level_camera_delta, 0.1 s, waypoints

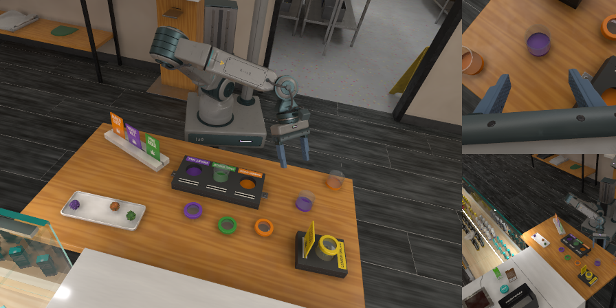R 262 632 671, 27 81 -51, -89 0 -46, 76. Camera 748, 7 68 73, 100 -10 0

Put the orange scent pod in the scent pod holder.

R553505503500488499500
